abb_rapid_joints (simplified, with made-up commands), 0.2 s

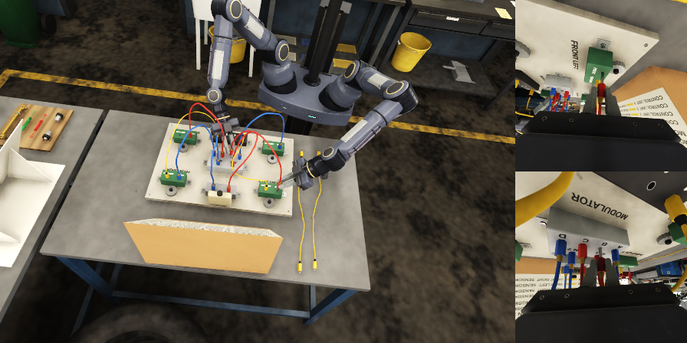R joints 21 35 3 107 62 23 -124, 544 -217 83, 52 49 -70, -69 73 0, 14. L joints 13 57 26 79 2 28 -73, 628 26 91, 30 -66 -70, 91 41 0, 14. Torso joints 581. Base. Camera 1311 44 1108, -57 -10 -82, -31 94 10
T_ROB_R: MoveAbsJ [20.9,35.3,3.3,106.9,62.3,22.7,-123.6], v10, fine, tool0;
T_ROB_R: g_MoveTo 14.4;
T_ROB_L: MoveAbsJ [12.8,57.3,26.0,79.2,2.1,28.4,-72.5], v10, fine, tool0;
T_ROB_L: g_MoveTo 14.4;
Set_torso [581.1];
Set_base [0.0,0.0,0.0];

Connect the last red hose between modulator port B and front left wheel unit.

T_ROB_R: MoveAbsJ [20.6,35.3,3.0,106.9,61.9,22.7,-123.1], v20, fine, tool0;
T_ROB_R: g_MoveTo 0.4;
T_ROB_L: MoveAbsJ [12.4,57.7,25.4,79.0,1.8,28.0,-72.2], v40, fine, tool0;
T_ROB_L: g_MoveTo 0.5;
Set_base [0.0,-0.1,0.0];
